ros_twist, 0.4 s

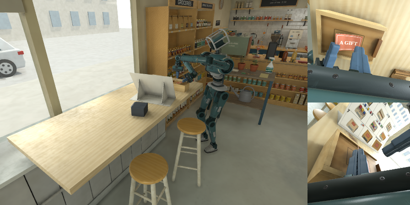R 518 165 1117, 86 50 -14, 37 -39 85, 0. L 578 136 1162, 0 0 -100, 68 -73 0, 0. Base. Camera 1299 1860 1739, -23 -87 -43, -97 26 -1

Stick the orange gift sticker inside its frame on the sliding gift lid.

right_twist: {linear: {x: -0.002, y: 0.001, z: -0.007}, angular: {x: 0.00, y: 0.00, z: 0.00}}
right_gripper: {position: 0.000}
left_twist: {linear: {x: 0.000, y: 0.000, z: 0.000}, angular: {x: 0.00, y: 0.00, z: 0.00}}
left_gripper: {position: 0.000}
cmd_vel: {linear: {x: 0.000, y: 0.000}, angular: {z: 0.000}}
